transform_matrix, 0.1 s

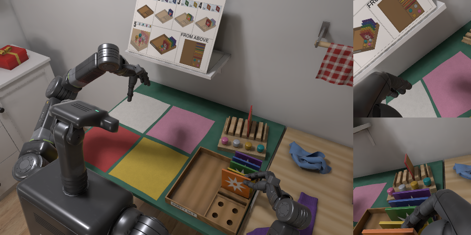R 456 -377 133, 7 82 -56, 100 -9 -2, 2, tips 15 36 124, 24 53 126, 7 54 125, -10 43 56, -22 42 51. L 514 116 313, 0 0 -100, -100 0 0, 96, tips 15 12 123, 21 -106 124, 4 -106 125, -13 -107 122, -28 -104 102. Base. Camera -153 -475 956, 63 40 -67, 51 -86 -3
right matrix: 0.067 0.996 0.066 0.456 0.561 -0.092 0.823 -0.377 0.825 -0.018 -0.564 0.133; gripper: 0.002; thumb: 0.015 0.036 0.124; index: 0.024 0.053 0.126; middle: 0.007 0.054 0.125; ring: -0.010 0.043 0.056; little: -0.022 0.042 0.051
left matrix: 0.000 -1.000 -0.002 0.514 -1.000 0.000 0.002 0.116 -0.002 0.002 -1.000 0.313; gripper: 0.096; thumb: 0.015 0.012 0.123; index: 0.021 -0.106 0.124; middle: 0.004 -0.106 0.125; ring: -0.013 -0.107 0.122; little: -0.028 -0.104 0.102
base: 0.000 0.000 0.000

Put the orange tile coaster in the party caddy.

right matrix: 0.065 0.996 0.067 0.456 0.536 -0.091 0.840 -0.379 0.842 -0.018 -0.539 0.130; gripper: 0.000; thumb: 0.018 0.052 0.119; index: 0.022 0.044 0.123; middle: 0.005 0.048 0.122
